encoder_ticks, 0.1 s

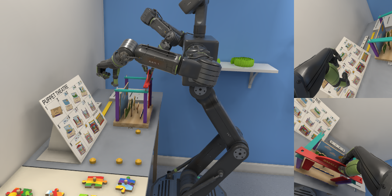R joints 122 -2 -91 130 83 -99 133, 285 49 1073, 10 -3 -99, 99 -6 10, 1, tips 15 37 125, 24 52 126, 6 54 125, -10 42 57, -22 41 52. L joints 79 95 -66 103 123 -58 -38, 423 407 1101, 20 -17 -96, -73 63 -26, 26, tips 16 -18 107, 16 -76 108, 6 -43 74, -10 -40 66, -21 -39 59. Torso joints 432. Base. Camera 148 1484 1413, 9 -94 -32, -99 -11 2
3433,2029,1011,3524,2996,923,3562,1,15,37,125,24,52,126,6,54,125,-10,42,57,-22,41,52,2949,3134,1293,3224,3450,1386,1621,26,16,-18,107,16,-76,108,6,-43,74,-10,-40,66,-21,-39,59,432,0,0,2048

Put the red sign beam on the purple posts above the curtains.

3434,2027,1010,3527,2994,922,3567,1,17,45,122,23,47,125,6,50,124,-10,42,58,-21,41,52,2949,3134,1293,3225,3450,1386,1621,27,16,-18,106,16,-76,108,6,-44,74,-10,-40,65,-21,-39,60,432,0,0,2048
